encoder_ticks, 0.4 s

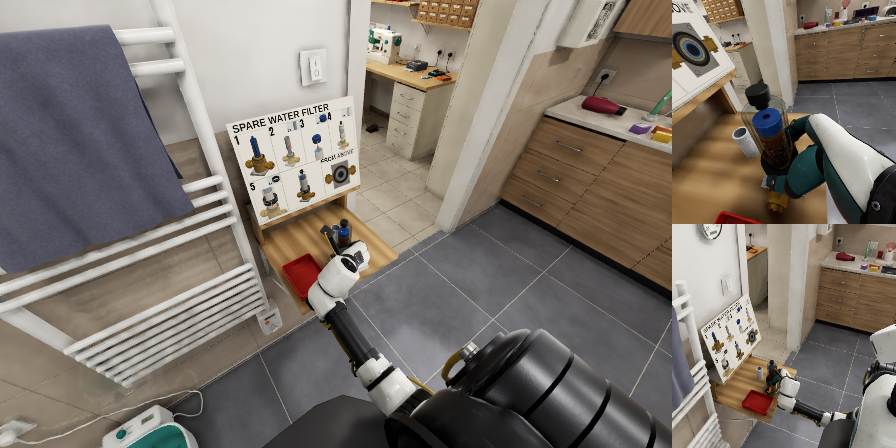R joints 2 6 97 -40 -65 119, 485 -373 65, 70 -6 -71, -8 -100 0, 52, tips 16 12 125, 24 79 125, 7 79 125, -10 41 57, -21 40 52. Torso joints 378. Base. Head -35 43. Camera 68 -49 684, 59 -42 -69, -57 -82 1
2068,2111,3152,1587,1306,3398,52,16,12,125,24,79,125,7,79,125,-10,41,57,-21,40,52,378,0,0,2048,1655,2533

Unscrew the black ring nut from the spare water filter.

1949,2367,3245,2080,1566,3060,37,17,53,113,22,59,122,6,60,119,-11,42,56,-21,41,51,378,0,0,2048,1655,2533
